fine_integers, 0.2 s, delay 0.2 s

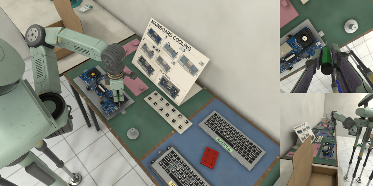R 506 -28 190, -1 0 -100, -53 -85 0, 20. Base. Camera 223 -519 974, 38 45 -81, 77 -64 0
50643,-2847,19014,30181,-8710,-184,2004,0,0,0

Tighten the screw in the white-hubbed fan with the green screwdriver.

51497,2129,18813,30777,6061,-128,0,0,-5,0
